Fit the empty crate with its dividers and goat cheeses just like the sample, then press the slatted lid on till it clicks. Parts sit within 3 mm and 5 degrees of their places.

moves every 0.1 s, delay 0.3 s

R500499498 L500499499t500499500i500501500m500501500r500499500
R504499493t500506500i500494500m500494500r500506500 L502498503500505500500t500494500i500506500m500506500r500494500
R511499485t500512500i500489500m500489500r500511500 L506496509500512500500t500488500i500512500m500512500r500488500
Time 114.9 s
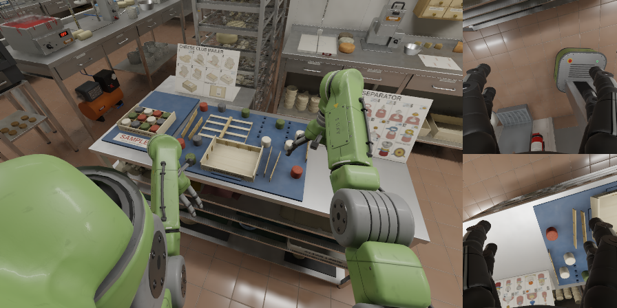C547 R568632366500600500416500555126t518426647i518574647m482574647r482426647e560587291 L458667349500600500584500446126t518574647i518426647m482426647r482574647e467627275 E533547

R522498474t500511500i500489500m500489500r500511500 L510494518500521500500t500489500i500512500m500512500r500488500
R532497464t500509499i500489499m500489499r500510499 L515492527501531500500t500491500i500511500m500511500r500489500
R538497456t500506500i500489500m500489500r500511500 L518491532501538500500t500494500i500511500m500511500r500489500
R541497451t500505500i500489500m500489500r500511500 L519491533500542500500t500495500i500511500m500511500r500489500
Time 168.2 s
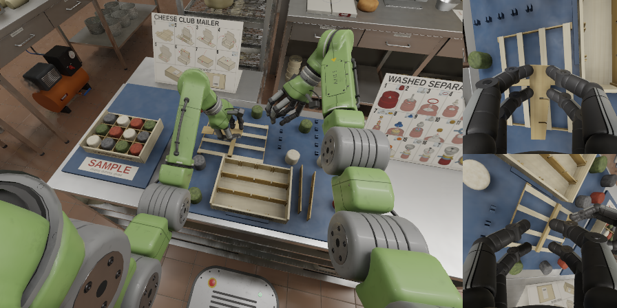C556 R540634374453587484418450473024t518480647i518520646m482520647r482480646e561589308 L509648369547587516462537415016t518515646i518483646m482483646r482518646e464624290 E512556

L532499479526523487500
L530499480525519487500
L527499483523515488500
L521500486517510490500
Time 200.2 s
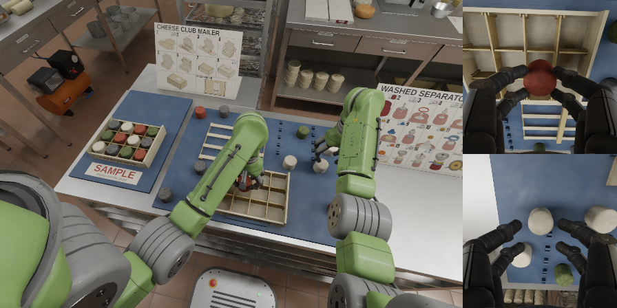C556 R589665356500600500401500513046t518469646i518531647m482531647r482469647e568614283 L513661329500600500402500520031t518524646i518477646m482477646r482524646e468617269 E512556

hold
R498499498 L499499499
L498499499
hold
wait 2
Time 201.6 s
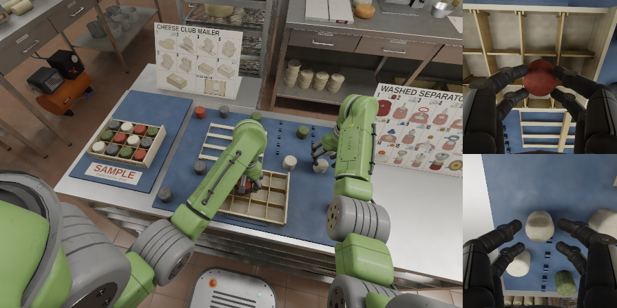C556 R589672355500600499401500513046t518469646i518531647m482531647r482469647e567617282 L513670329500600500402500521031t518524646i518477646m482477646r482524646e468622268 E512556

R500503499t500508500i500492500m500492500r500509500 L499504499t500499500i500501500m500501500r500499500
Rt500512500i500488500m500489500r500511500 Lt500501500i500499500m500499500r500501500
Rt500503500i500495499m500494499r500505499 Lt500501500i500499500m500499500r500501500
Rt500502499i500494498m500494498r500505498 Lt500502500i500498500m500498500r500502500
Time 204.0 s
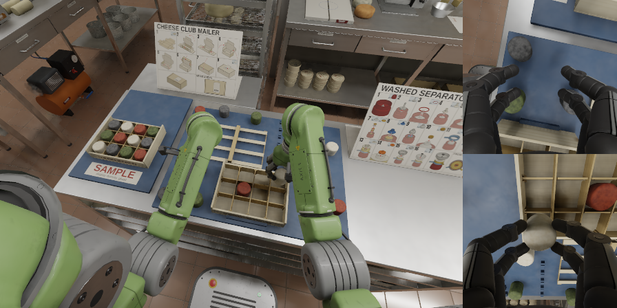C556 R539658332501600500402501519031t518476646i518524646m482523646r482477646e550619259 L455661333456589508516500599055t518535646i518464646m482464647r482535646e459627258 E512556

R488504493 L485501491502511505500
R496501498 L495500497
hold
L501500500500500500500
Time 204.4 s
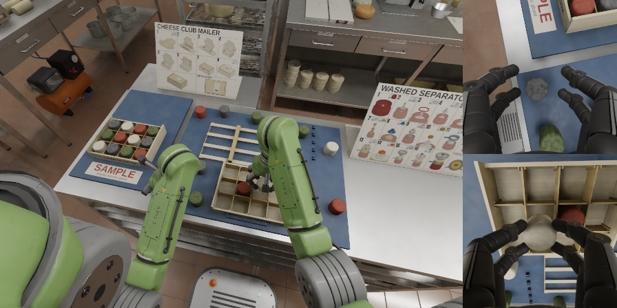C556 R528661327500600501402500521031t518476646i518524646m482523646r482477646e548620256 L442662327452584525545499589055t518535646i518464646m482464647r482535646e454632241 E512556

hold
hold
hold
R501499499
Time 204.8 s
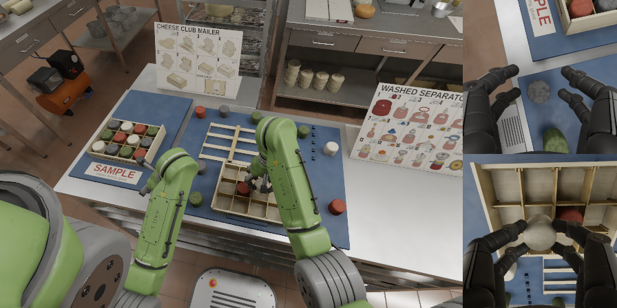C556 R528661327500600500402500521031t518476646i518524646m482523646r482477646e548620255 L442662327452584525546500589055t518535646i518464646m482464647r482535646e453632240 E512556

R502500499 L501499499
hold
hold
hold
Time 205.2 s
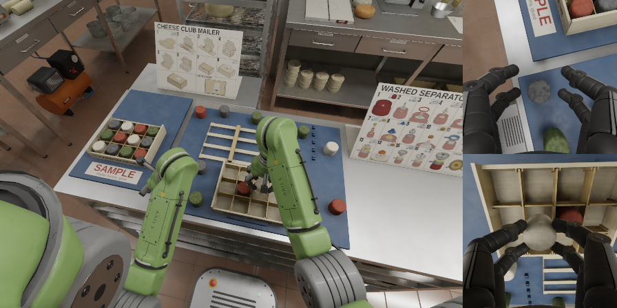C556 R528661327500600500402500521031t518476646i518524646m482523646r482477646e548620255 L442662327452584525546500589055t518535646i518464646m482464647r482535646e453632240 E512556

R500503499
R500509499
R501515499
R501519498
R500519498
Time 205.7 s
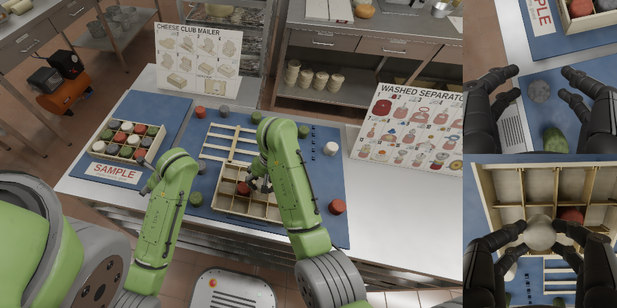C556 R528662327500600500402500521031t518476646i518524646m482523646r482477646e548621255 L442662327452584525546500589055t518535646i518464646m482464647r482535646e453632240 E512556

R500517499
R500513499
R500508499i500496499m500497499r500504499
R500504499t500501500i500499500m500499500r500501500
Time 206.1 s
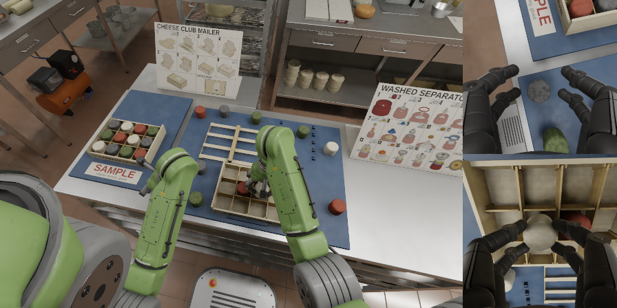C556 R528670327500600500402500521031t518476646i518524646m482523646r482477646e548626254 L442662327452584525546500589055t518535646i518464646m482464647r482535646e453632240 E512556

Rt500499500i500501500m500501500r500499500
Rt500498500i500501500m500501500r500499500
Rt500498500i500502500m500502500r500498500
Rt500497500i500503500m500503500r500497500
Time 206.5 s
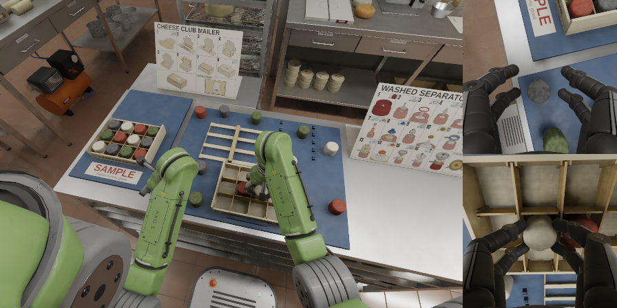C556 R528674327500600500402500521032t518476646i518524646m482524646r482476646e548627254 L442662327452584525546500589055t518535646i518464646m482464647r482535646e453632240 E512556

Rt500498500m500503500r500497500
Rt500498500i500502500m500503500r500497500
R501498499t500497500i500503500m500503500r500497500
R501490499i500503500m500503500r500497500
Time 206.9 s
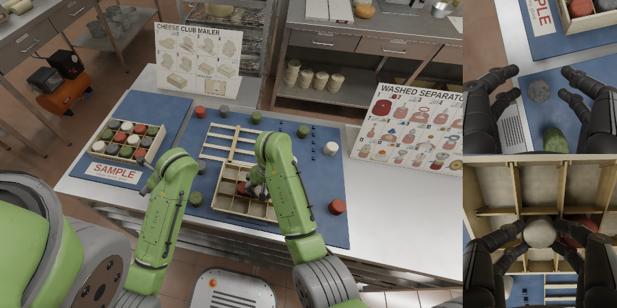C556 R528673327500600500402500521038t518473646i518527646m482526646r482474646e548627254 L442662327452584525546500589055t518535646i518464646m482464647r482535646e453632240 E512556

R504481498500499500500
R521479495500491500500
R539483491500481500500m500501500r500499500
R552488489500471499500
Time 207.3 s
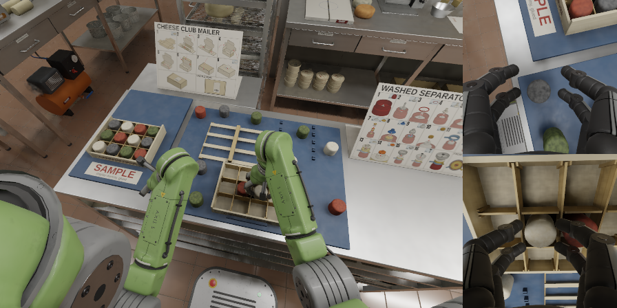C556 R529671327500600500402500520044t518470646i518530646m482530646r482470646e548625254 L442662327452584525546500589055t518535646i518464646m482464647r482535646e453632240 E512556

R559492488500462499500 L501499498
R561495487500458499500e510491487
R561497487499458499500e509496491
R561499488499458499500e508499496
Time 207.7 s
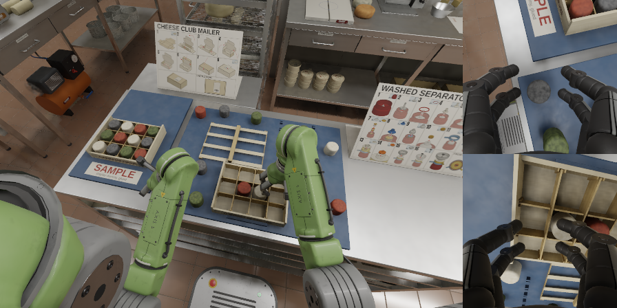C556 R546664323500600501401500487045t518470646i518530646m482531646r482469646e553620248 L442662327452584525546500589055t518535646i518464646m482464647r482535646e453632240 E512556

R561499488500458499500e509500499
R556500488500460499500e509500501
R550501489500464499500e509499504
R539502492500473499500
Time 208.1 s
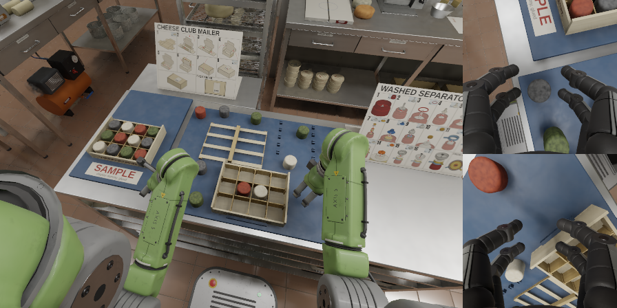C556 R572664318499600500427499432045t518470646i518530646m482531646r482469646e557619246 L442662327452584525546500589055t518535646i518464646m482464647r482535646e453633240 E512556

R526502495500482499500
R513501497500491499500
hold
hold
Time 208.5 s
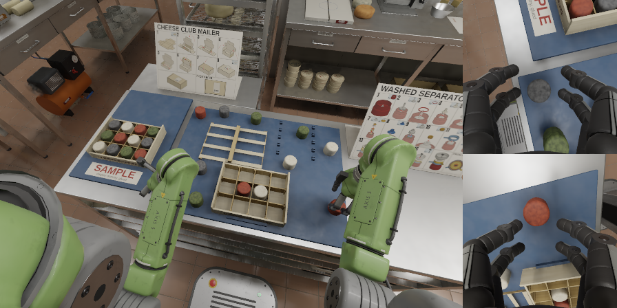C556 R591664315499600500466499406045t518470646i518530646m482531646r482469646e560618247 L442662327452584525546500589055t518535646i518464646m482464647r482535646e453632240 E512556

hold
hold
hold
R500500500
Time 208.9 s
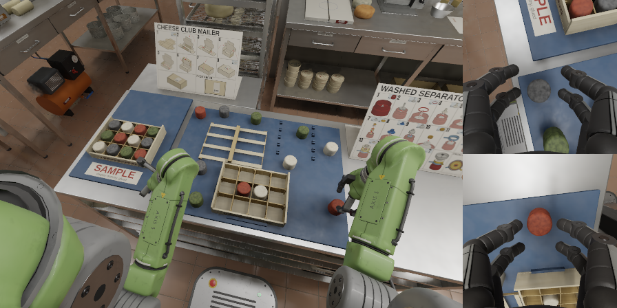C556 R593664314499600500470500404045t518470646i518530646m482531646r482469646e560618247 L442662327452584525546500589055t518535646i518464646m482464647r482535646e453632240 E512556

hold
hold
hold
L499504499
L500509499
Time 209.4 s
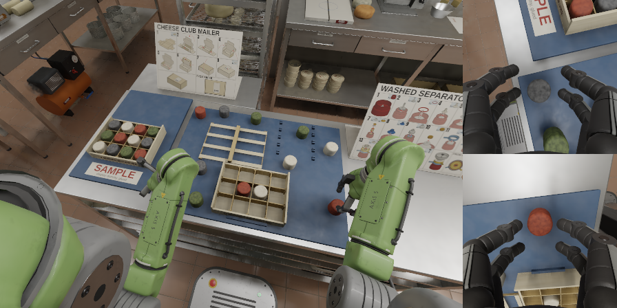C556 R593665314500600500470500404045t518470646i518530646m482531646r482469646e560618247 L442662327452584525546500589055t518535646i518464646m482464647r482535646e453632240 E512556

L500514499
L500517499
L500517499
L500515499
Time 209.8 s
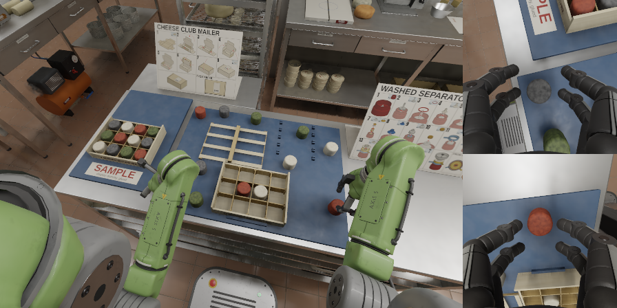C556 R593665314500600500470500405045t518470646i518530646m482531646r482469646e560618247 L442666327452584525546500589055t518535646i518464646m482464647r482535646e453633239 E512556

L500511499
L499508499t500498500i500503500m500503500r500498500
Lt500495500i500505500m500505500r500495500
L500501499
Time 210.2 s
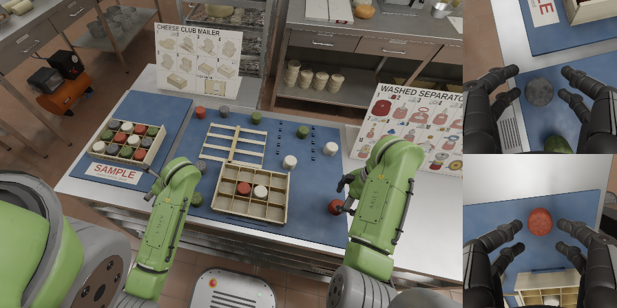C556 R593665314500600500470500405045t518470646i518530646m482531646r482469646e560618247 L442672327452584525546500589055t518535646i518464646m482464647r482535646e453634238 E512556

Lt500495500i500505500m500505500r500495500
Lt500495500i500505500m500505500r500495500
Lt500500501i500501500m500501500r500499500
Lt500498499i500504499m500506499r500495499
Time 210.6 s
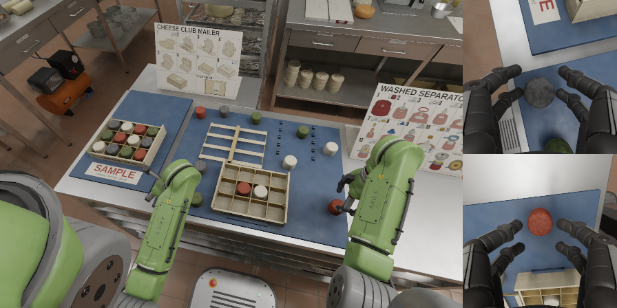C556 R593665314500600500470500405045t518470646i518530646m482531646r482469646e560618247 L442674327452584525546500589045t518530646i518469646m482469647r482531646e453635238 E512556

Lt500498499i500504499r500494499
Lt500495499i500506499m500509499r500491499
hold
hold
Lt500502501i500497501m500503500r500497500
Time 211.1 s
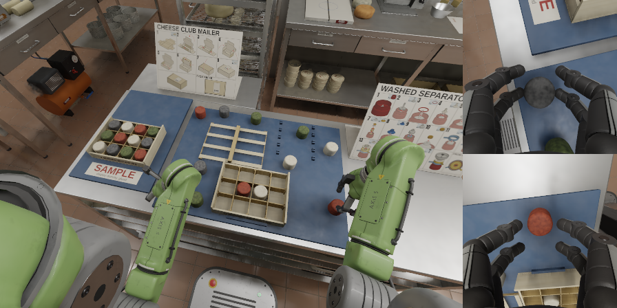C556 R593665314500600500470500405045t518470646i518530646m482531646r482469646e560618247 L442674327452584525546500589037t518527646i518474646m482470647r482530646e453635238 E512556

L500498499
L499490499m500504499r500496500
L500480499m500505499r500495499
L502466499m500506498r500494499
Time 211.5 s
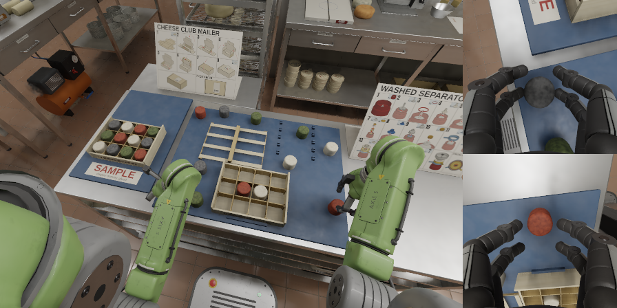C556 R593665314500600500470500405045t518470646i518530646m482531646r482469646e560618247 L442673327452584525546500589035t518526646i518475646m482470647r482530647e452635238 E512556

L507458498e502494512
L526467495500502500500m500507498r500493498
L546481493500504500500
L557491491499506500500m500507499r500492498
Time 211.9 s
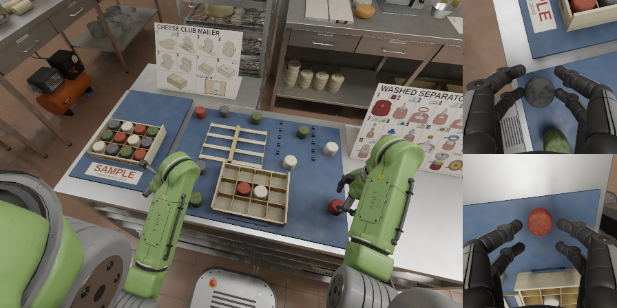C556 R594665314500600500470500405045t518470646i518530646m482531646r482469646e560618247 L443661326452584525546500589037t518526647i518474646m482470647r482530647e453632240 E512556

L559496490499507500500m500508499r500492498
L560499490500507500500r500491498
L559501490500507500500m500509498
L559503490499507499500m500510498r500491498
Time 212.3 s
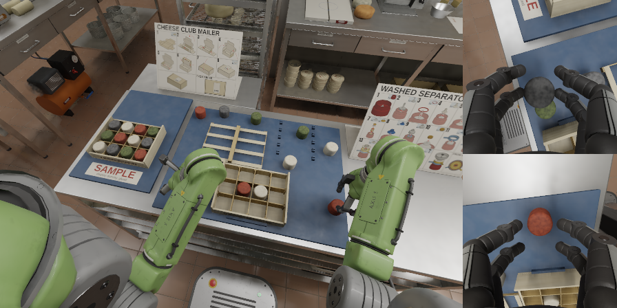C556 R593665314500600500470500405045t518470646i518530646m482531646r482469646e560618247 L465655323454584529553500585037t518526647i518473646m482470647r482529647e451627246 E512556

L559504490499507499500r500490498
L555505491500506499500m500511498
L548506491500506499500r500489498
L536505493500505499500m500512497
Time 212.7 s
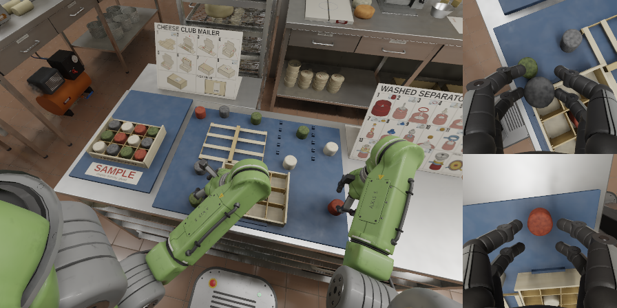C556 R593665314500600500470500405045t518470646i518530646m482531646r482469646e560618247 L491656320456583534562501579037t518526647i518473646m482471647r482529647e458622255 E512556

R499499499 L524504495500503498500r500488498
L512503497
Lm500513497r500487497
hold
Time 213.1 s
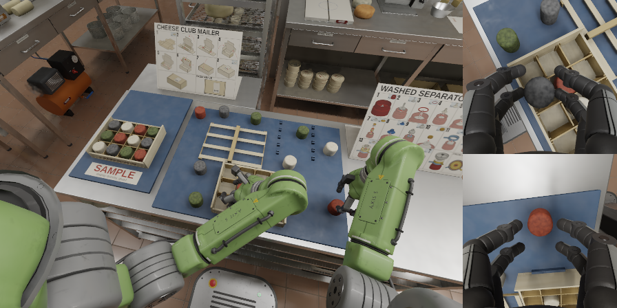C556 R593665314500600500470500405045t518470646i518530646m482531646r482469646e560618247 L507659317459583537567500575037t518526647i518473646m482471647r482529647e466621259 E512556

Lr500486497
Lm500514497
hold
Lm500515496r500485496
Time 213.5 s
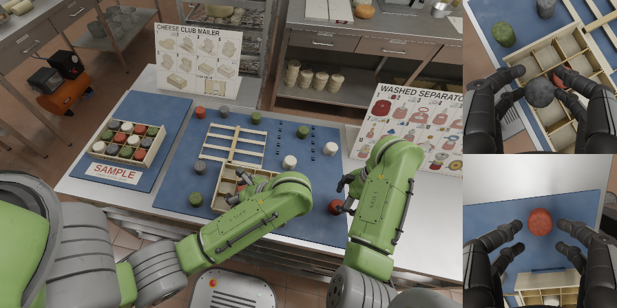C556 R593665314500600500470500405045t518470646i518530646m482531646r482469646e560618247 L508659317460584537567500574037t518526647i518473646m482471647r482529647e466621259 E512556

L499499500
hold
Lm500516496r500484496
L499500499
Lm500517496
R499501499 L499502499t500496500i500504500m500505499r500495499
R499506499 L499506499t500496499i500505499m500507498r500492498
R499511500 L500512499t500496499i500506499m500509498r500491498
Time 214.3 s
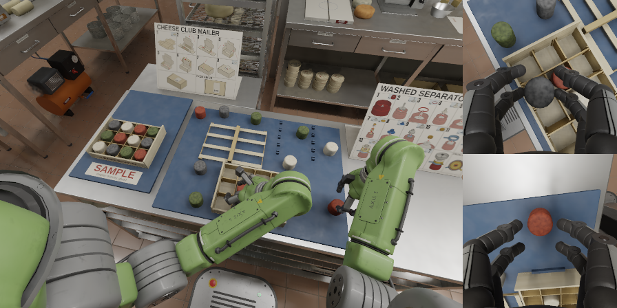C556 R593665314500600500470500405045t518470646i518530646m482531646r482469646e560618247 L508659317460584537567500574037t518526647i518473646m482471647r482529647e466621259 E512556

R499515500 L500517498i500504499
R499517499 L500519498m500509498e499505499
R499516499 L499519499
R499513499 L499516499500501500500
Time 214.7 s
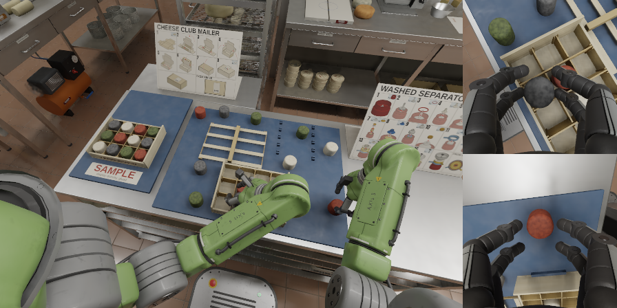C556 R593669315500600499470499404045t518470646i518530646m482531646r482469646e560621247 L508664317460584537567500574027t518522646i518479645m482471647r482529647e466624259 E512556

R499510499 L499511499
R499506499t500505500i500495500m500495500r500505500 L500506499500500500500t500501500i500499500m500508498r500492498
Rt500510500i500489500m500489500r500511500 Lt500506501i500494501m500502499r500498499
Rt500503500i500498500m500498500r500502500 Lt500511501i500488502m500497500r500504500
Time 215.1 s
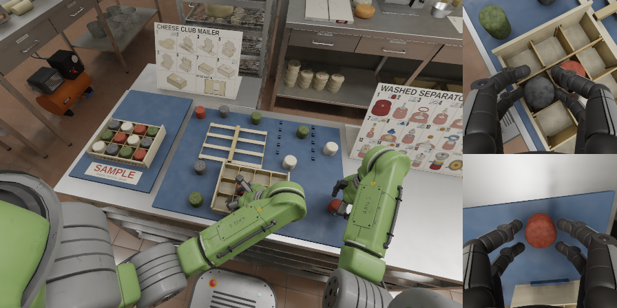C556 R593675314499600500470499405045t518470646i518530646m482531646r482469646e560624246 L508671317460584537567500574026t518522646i518480645m482471647r482529647e465626258 E512556

Rt500503499i500494498m500494498r500506498 L499499499t500512501i500487501m500495500r500506500
Rt500502499i500495498m500495498r500505498 Lm500495500
Rt500504500i500493499m500493499r500507499 Li500495500
Rt500504499i500495499 Lt500501500r500503500
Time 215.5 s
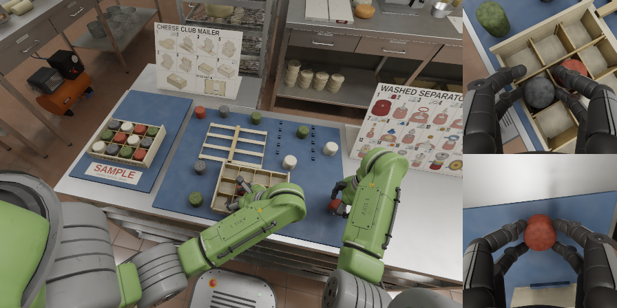C556 R593676315500600500470500405033t518475646i518525646m482525646r482475646e560624246 L508672317459584537567500574045t518532647i518470647m482468647r482532647e466626258 E512556

Rr500506499 Lr500501500
R499493499t500503499 L499495499t500499500i500501500m500501500r500499500
R499483499i500495499 L499486499t500495499i500507499m500507499r500493499
R498471501 L492479507498497498500t500494499i500508499m500508499r500492499
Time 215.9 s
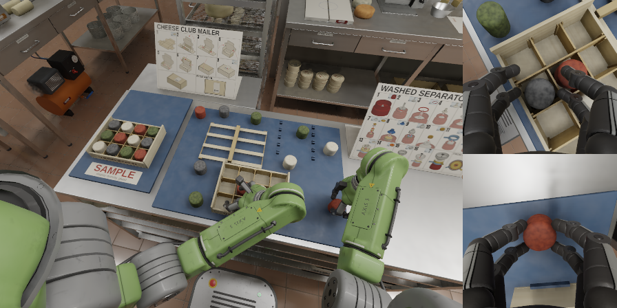C556 R593676315500600500470500405030t519477646i518523646m482524646r482476646e560624246 L508672317460584537567500574053t518535647i518466647m482465647r482535647e466626259 E512556

R494460504 L479478520495492494500t500498500i500502500m500502500r500498500
R480463512500499500500e500486510 L467482532492487490500
R460477522500498500500e497495513 L460488540490482486500m500498501
R446490523500497500500 L456494544491479483500r500501500
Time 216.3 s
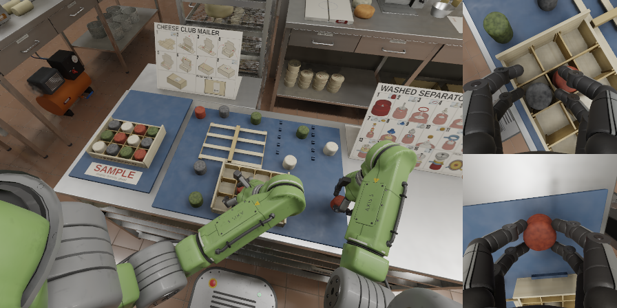C556 R593667315500600500470500405030t519477646i518523646m482523646r482476646e560621247 L506666320460586533565500576043t518530646i518471646m482471646r482529646e465624259 E512556

R439497514500497500500 L455498545492478482500
R437500499500497500500 L457501542493479482500
R439502483500497500500 L461503537495481483500
R444503473500497501500 L468505529498485486500
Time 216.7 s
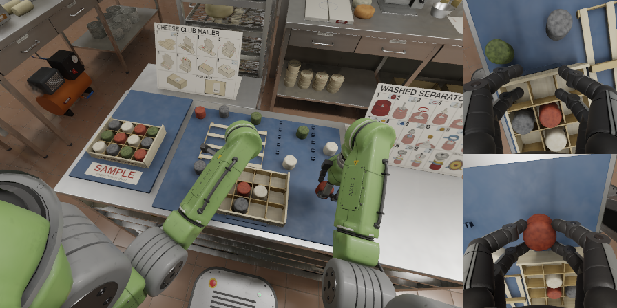C556 R572659323500600500474500403030t519476646i518523646m482523646r482476646e557618251 L487662339478597508538501593046t518531647i518470647m482469647r482531647e464619268 E512556

R451504469500498501500 L477505520500489490500
R461504473500498501500 L487503511500493494500
R473504479 L496501504
R485503487e501500491
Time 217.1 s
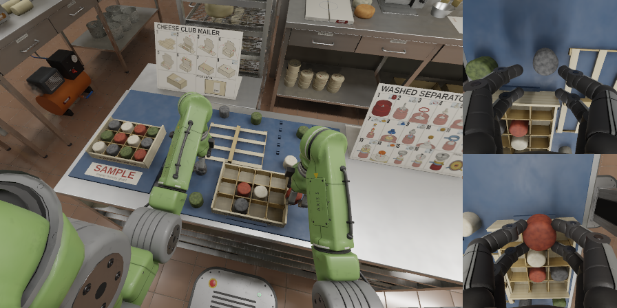C556 R548660314501600500478501403030t519476646i518523646m482523646r482476646e553621241 L474664352498600500515500599046t518531647i518469647m482469647r482531646e462618278 E512556

R494502494e500498496
R499500498 L501500499
hold
hold
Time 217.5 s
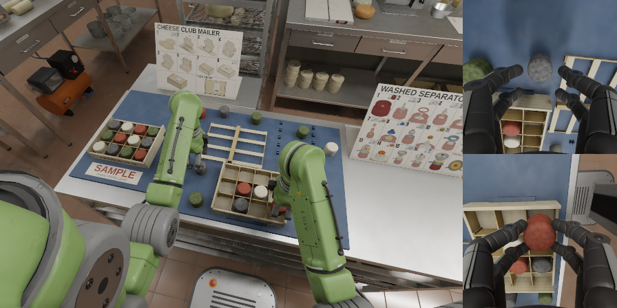C556 R540662309500600500479500402030t519476646i518523646m482523646r482476646e553622236 L473665353500600500513500599046t518531647i518469647m482469647r482531646e461618279 E512556

hold
hold
hold
L501499499
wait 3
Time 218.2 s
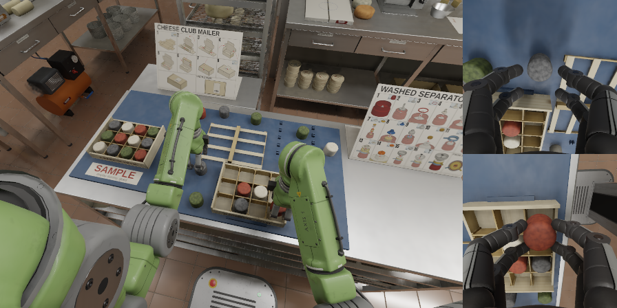C556 R540662309500600500479500402030t519476646i518523646m482523646r482476646e553622236 L473665353500600500513500599046t518531647i518469647m482469647r482531646e461618279 E512556

R500504499 L500504498
R499509498 L500509498
R499515498 L500514499
R500519498 L500516500
